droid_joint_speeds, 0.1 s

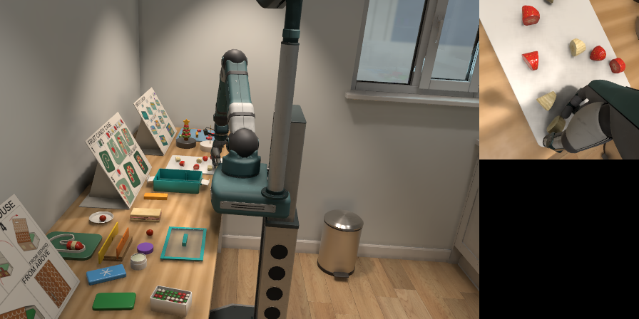R joints 76 36 113 32 -9, 171 -396 888, -24 55 -80, 32 -73 -60, 9, tips 15 35 126, 16 74 107, 6 44 74. Torso joints 668. Base. Camera 31 1397 1621, 2 -93 -36, -100 -5 6

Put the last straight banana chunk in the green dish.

[0.00, 0.00, 0.00, 0.00, 0.00, 1.00, 0.005, 0.029, -0.010, 0.000, 0.000, 0.000, 0.000, 0.000, 0.000, 0.000, 0.000, 0.000, 0.00]
